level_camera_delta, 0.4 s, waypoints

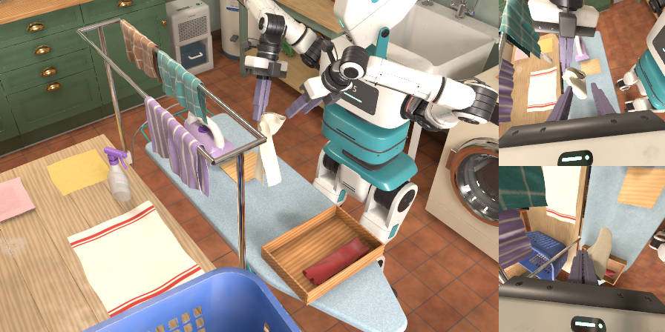R 22 872 1225, -15 86 -49, 74 43 52, 2. L 130 817 1174, -43 81 41, 81 14 57, 46. Base. Camera 2102, 0 66 76, 100 1 0

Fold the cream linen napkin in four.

R500500500500500500501 L482523524501500501500 B500500500
